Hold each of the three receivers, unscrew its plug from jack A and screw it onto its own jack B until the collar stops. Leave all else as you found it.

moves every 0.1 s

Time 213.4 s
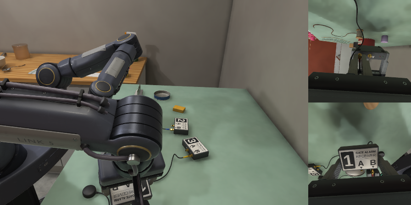C528 R485592329487591538405499469084e415524304 L476586332528541413595500531008e472545458

hold
L500501499
hold
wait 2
L499499502
L499499504
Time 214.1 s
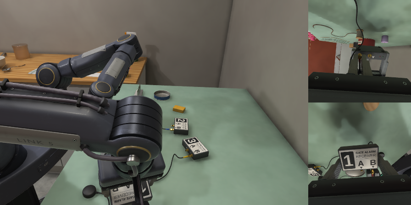C528 R485592329487592538405499468084e415524304 L476587332528541413595500531008e472545458

hold
L499500500
L499500498
L499500498
hold
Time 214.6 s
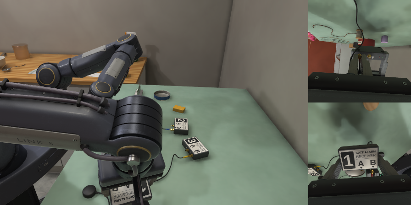C528 R485592329487592538405499468084e415524304 L476587332528541413595500531008e472545458

L500500499
hold
hold
L498498503
L497496507
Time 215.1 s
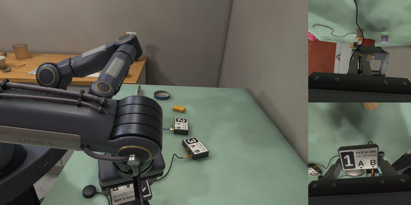C528 R485592329487591538405499468084e415524304 L476586333528541413595500531008e472545458

L500496507
L504498505
L506499503
L506499503
hold
